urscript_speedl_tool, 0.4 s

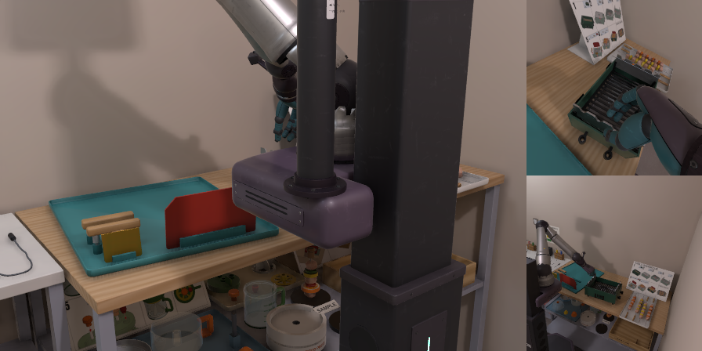R 45 313 1378, -30 93 21, 67 5 74, 19, tips 15 30 125, 23 64 125, 6 64 126, -10 40 66, -22 39 59. Base. Camera 520, 0 29 96, 100 1 0

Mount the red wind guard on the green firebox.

speedl(in_tool([0.015, -0.087, -0.010, 0.36, 0.04, -0.62]), a=5)
rq_move(203)
set_thumb([0.000, 0.000, 0.000])
set_index([0.000, 0.000, 0.000])
set_middle([0.000, 0.000, 0.000])
set_ring([0.000, 0.000, 0.000])
set_little([0.000, 0.000, 0.000])
set_base([0.000, 0.000, 0.000])
